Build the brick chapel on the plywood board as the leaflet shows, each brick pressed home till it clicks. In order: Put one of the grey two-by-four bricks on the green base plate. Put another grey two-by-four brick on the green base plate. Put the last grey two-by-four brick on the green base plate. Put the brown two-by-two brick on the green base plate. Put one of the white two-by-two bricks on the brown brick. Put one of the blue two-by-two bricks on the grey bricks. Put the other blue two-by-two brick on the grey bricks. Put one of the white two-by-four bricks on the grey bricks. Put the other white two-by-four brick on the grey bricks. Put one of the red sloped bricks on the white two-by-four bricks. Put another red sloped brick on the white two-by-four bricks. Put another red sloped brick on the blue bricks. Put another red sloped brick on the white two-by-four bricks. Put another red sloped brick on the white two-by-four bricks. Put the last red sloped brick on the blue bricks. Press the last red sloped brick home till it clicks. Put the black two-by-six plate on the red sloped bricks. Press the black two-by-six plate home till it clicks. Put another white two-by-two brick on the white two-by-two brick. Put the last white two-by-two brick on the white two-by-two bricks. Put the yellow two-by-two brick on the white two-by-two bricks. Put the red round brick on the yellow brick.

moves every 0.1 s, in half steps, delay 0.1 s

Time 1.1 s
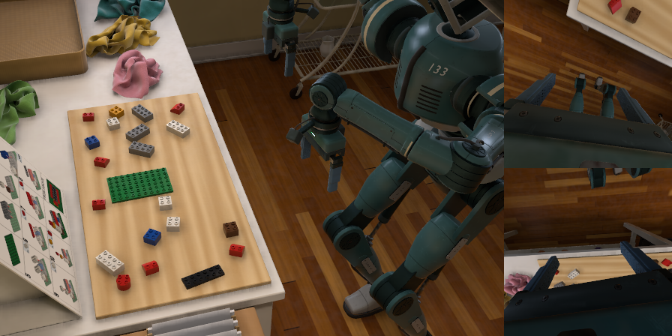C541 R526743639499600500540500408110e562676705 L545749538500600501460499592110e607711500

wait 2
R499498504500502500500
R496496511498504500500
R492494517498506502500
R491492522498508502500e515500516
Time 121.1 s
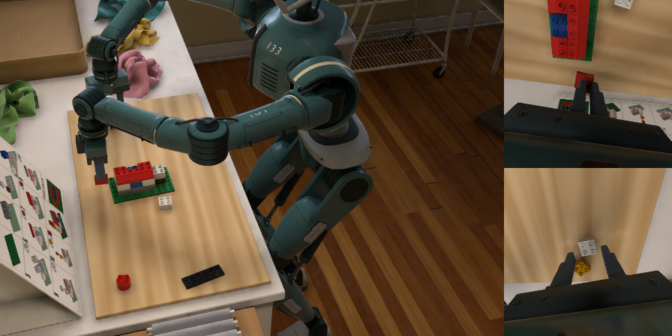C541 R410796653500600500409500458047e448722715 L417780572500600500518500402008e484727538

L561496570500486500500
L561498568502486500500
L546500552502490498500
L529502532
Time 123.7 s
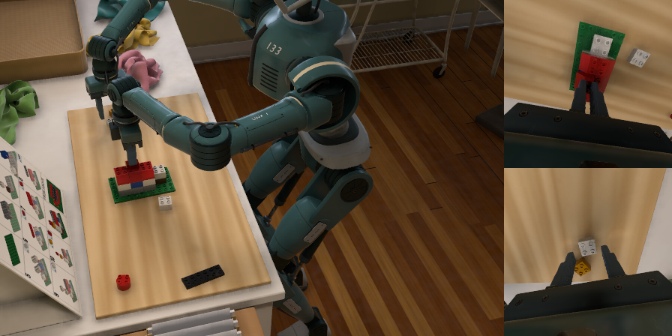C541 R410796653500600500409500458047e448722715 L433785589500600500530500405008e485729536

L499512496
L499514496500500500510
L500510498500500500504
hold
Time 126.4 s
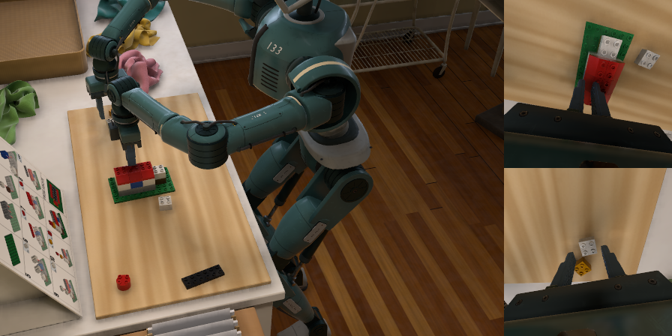C541 R410796653500600500409500458047e448722715 L431788592500600499530499404012e483730539

L510476484
L524480460500498500500
L540490431500496500500
L553498407502494500500
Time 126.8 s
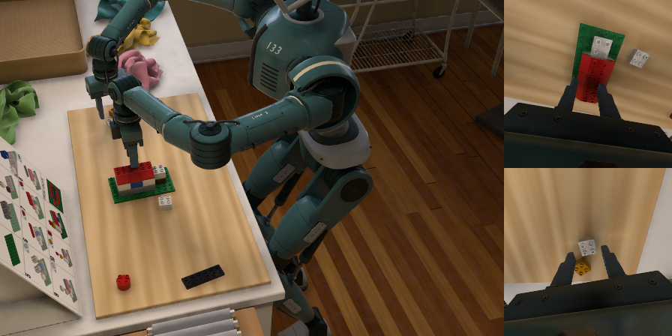C541 R410796653500600500409500458047e448722715 L434784588500600500530500405039e486728535

L559502396502494500500
L563504392500494498500
L563506392500494498500
L564510389500494500500
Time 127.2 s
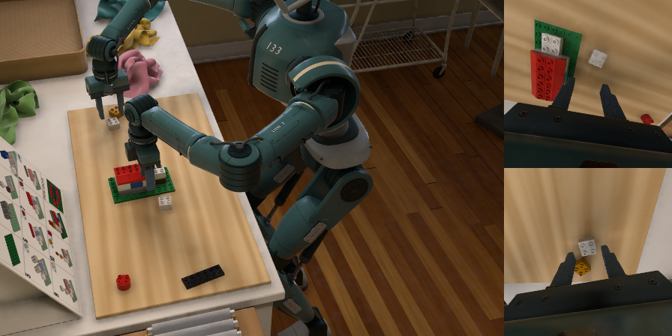C541 R410796653500600500409500458047e448722715 L445784569500600500534501406046e503728517

L563512392500494500500
L563514392500494498500
R500500500 L563516392500494498500
L561520394498494498500
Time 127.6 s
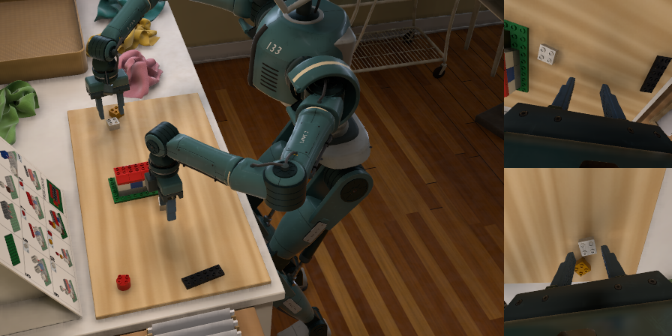C541 R410796653500600500409500458047e448722715 L459786545499600501538501408046e526729505

L561522394498494500500
L558522398500494500500
L553520409
L539516434500496498500
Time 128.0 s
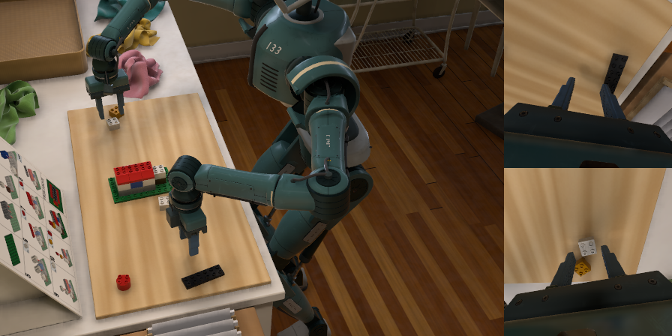C541 R410796653500600500409500458047e448722715 L472791522500600500542500409046e546730502

L524512458
L509506480
hold
L500500500
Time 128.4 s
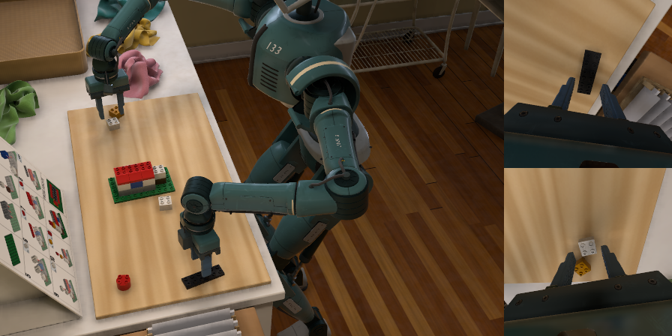C541 R410796653500600500409500458047e448722715 L480794509500600500544500410046e553730501

hold
L500502500
L503514504
L505530505500498500500
L507540505
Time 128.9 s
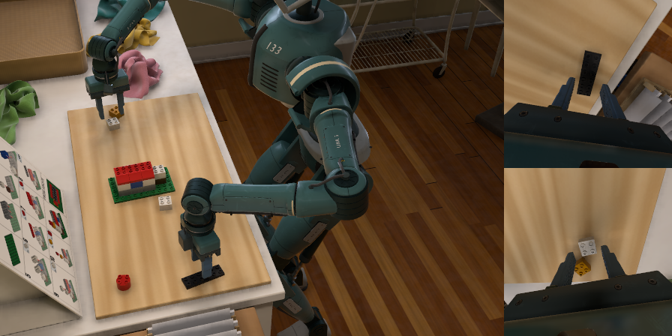C541 R410796653500600500409500458047e448722715 L480796510500600500544500410046e553730501

L505540503
L502530502
L500516500500500502472
L498508500
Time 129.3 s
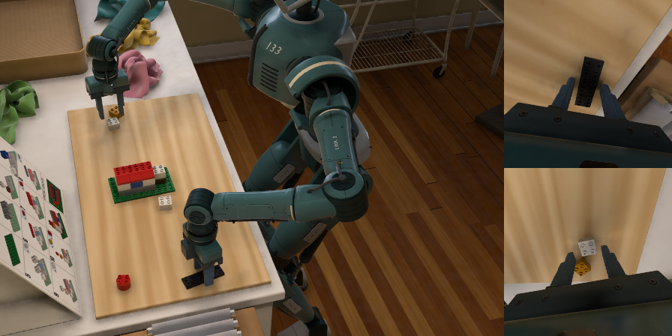C541 R410796653500600500409500458047e448722715 L481803510500600500545500411046e553732502

hold
L500502500
hold
hold
L500484500
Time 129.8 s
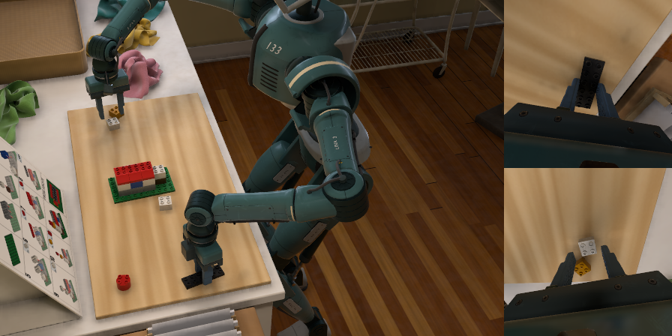C541 R410796653500600500409500458047e448722715 L481804510500600500545500411031e553732502

L498466502
L492452513
L482450529e482488499
Re500496498 L462456558500504498500e453488499
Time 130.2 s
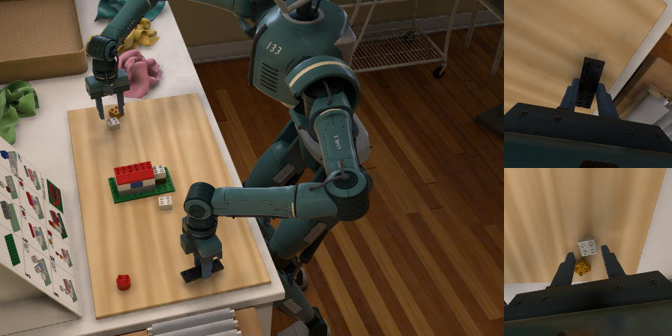C541 R410796653500600500409500458047e448722715 L480799511499600500545500411031e554731502

L446468587500506500500e425494501
L437476604500506500500
L433476609500506500500
L432478611500508500500
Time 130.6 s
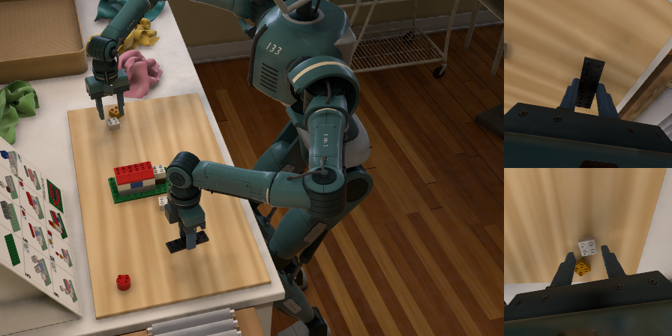C541 R410796653500600500409500458047e448722715 L469790528500600500542500409031e540729502

L432482611500508500500
L432484611500506500500e389492543
L432484611500506500500e393488554
L432486611500506502500e396494564
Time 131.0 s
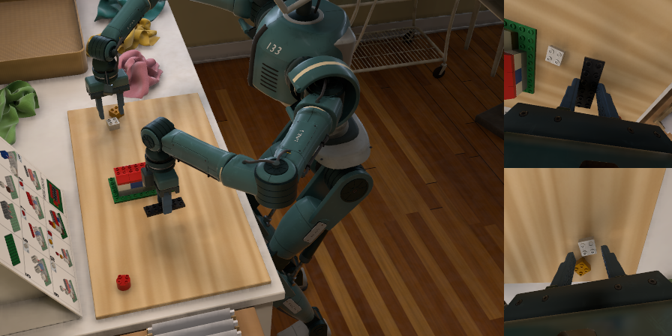C541 R410796653500600500409500458047e448722714 L456786549500600500538500407031e515729509

L432490611500506502500e405494571
L435494607502508502500
L442498598
L456500571500504502500
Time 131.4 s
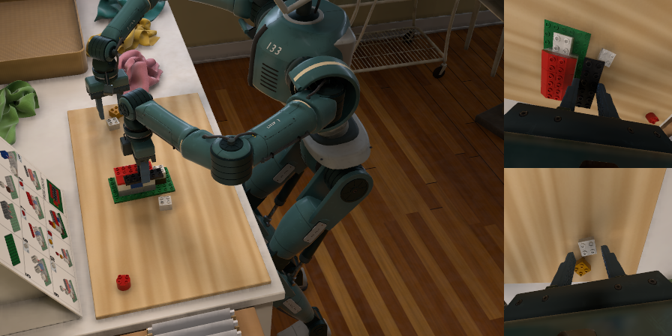C541 R410796653500600500409500458047e448722714 L440783576501600500533500405031e494727525

L472500543500504502500
L487500518
hold
hold
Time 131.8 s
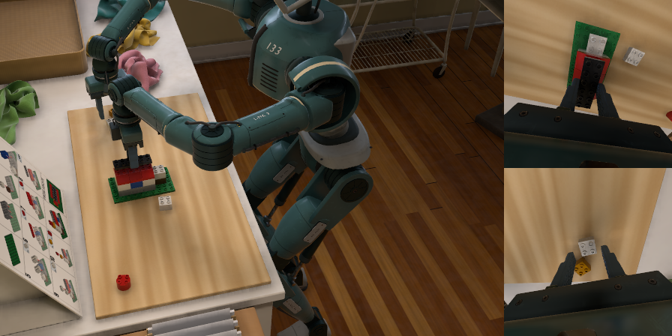C541 R410796653500600500409500458047e448722715 L433783588500600500530500405031e486727535

hold
L502510498
L503518495
L502520498
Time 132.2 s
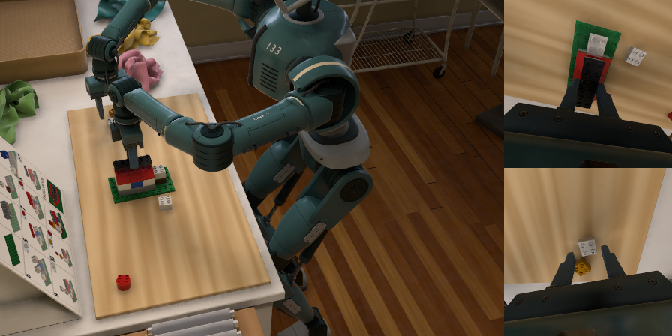C541 R410796653500600500409500458047e448722715 L433785587500600500530500405031e486728534

L500516500
L498508500
L495504497
L497504496
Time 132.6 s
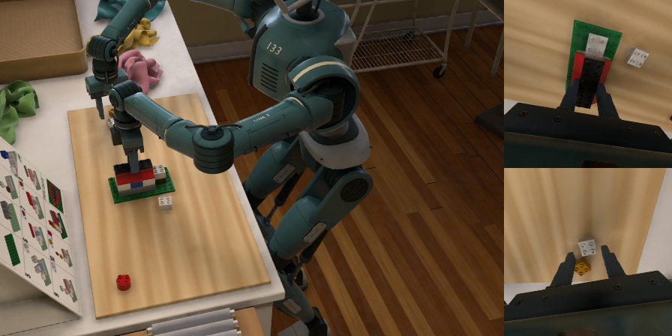C541 R410796653500600500409500458047e448722715 L434787587500600500530500405031e487729534

L501504494
L503504495
L506504499
L505504503
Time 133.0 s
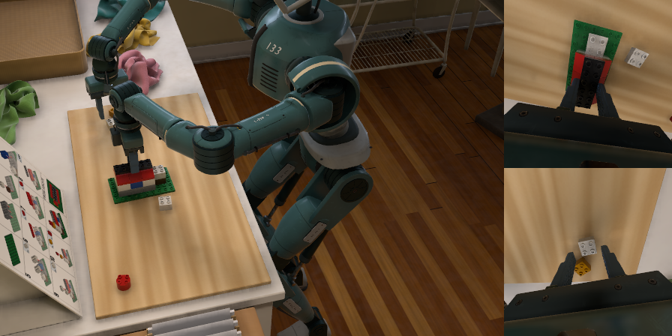C541 R410796653500600500409500458047e448722715 L434787587500600501530501405031e487729534

L503504506
L499504506
L497506505
L498514502
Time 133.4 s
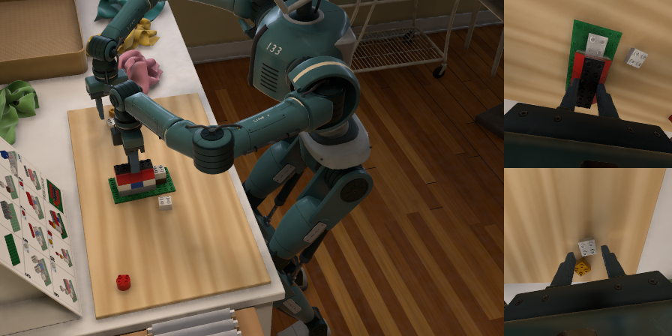C541 R410796653500600500409500458047e448722714 L434787587500600500530500405031e487729534

L500522500
L500522500
hold
hold
L500514500
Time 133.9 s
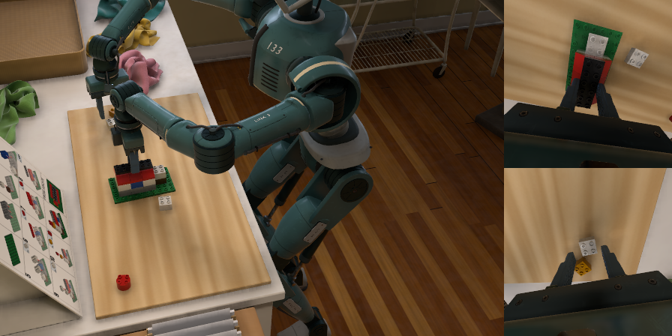C541 R410795653500600500409500458047e448722715 L434787587499600500530500405031e487729534

L500506500500500498510
L500504500500500498508
hold
hold
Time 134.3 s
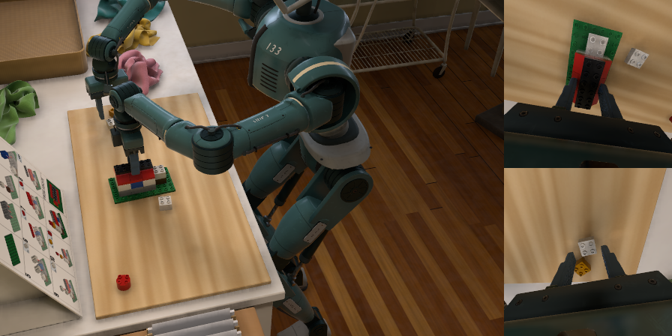C541 R410796653500600500409500458047e448722715 L434788587500600500530500405039e487730534

L500496500
L498486500
L498476500
L500482500
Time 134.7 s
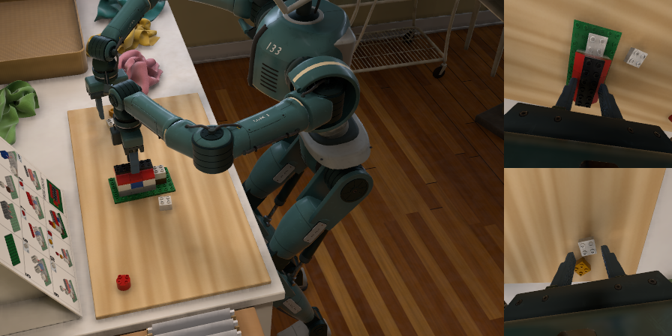C541 R410796653500600500409500458047e448722715 L433786587500600500530500405039e487729534

hold
hold
L500500500500500500474
hold
hold
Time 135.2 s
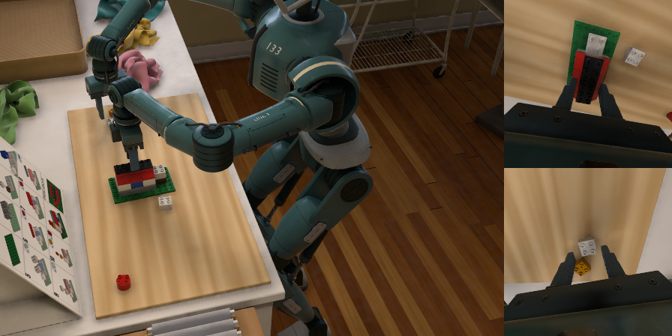C541 R410796653500600500409500458047e448722715 L434784587500600500530500405037e487728534

hold
hold
hold
L500504500
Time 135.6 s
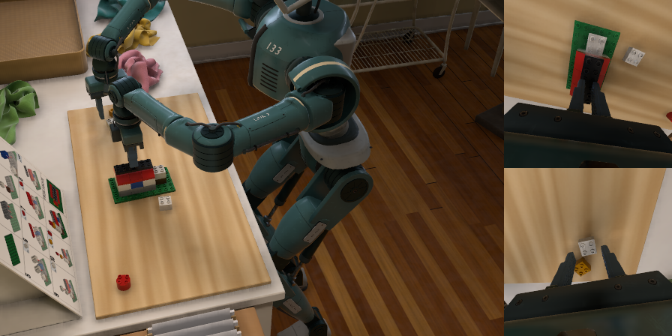C541 R410796653500600500409500458047e448722715 L434784587500600500530500405013e487728534

L500524500
L500542500
L502542500
L502546500
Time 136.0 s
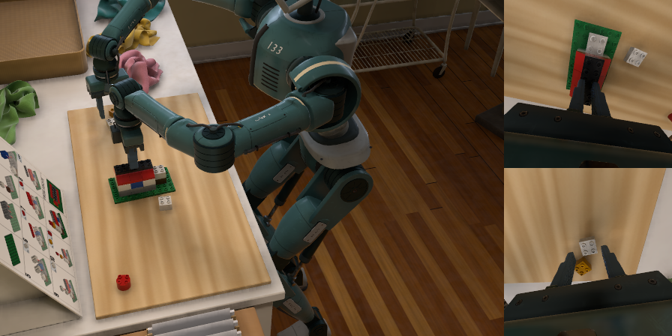C541 R411795653499600500409499458047e448722714 L434785587499600500530500405013e487729534

L502542500495502497500
L502542500491500495500
L502542500502500498500
L502542500512500502500
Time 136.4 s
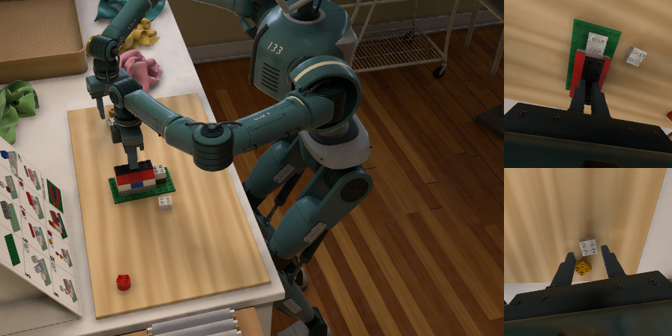C541 R411795653499600500409499458047e448722714 L433786587500600498530498405011e486729535

L502542498508500501500
L502542498495500497500
hold
hold
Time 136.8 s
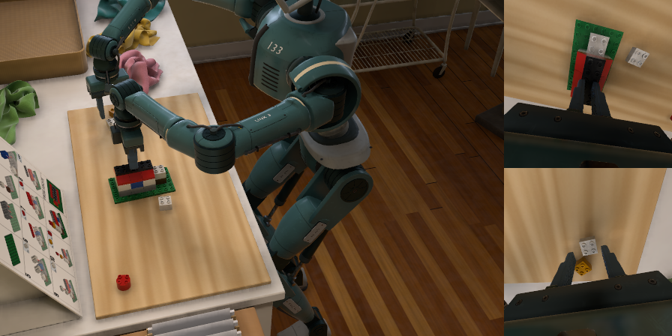C541 R411795653499600500409499458047e448722715 L433786587498600501530501405013e487729534

L502540498500500498500
hold
L502538498
L502522498
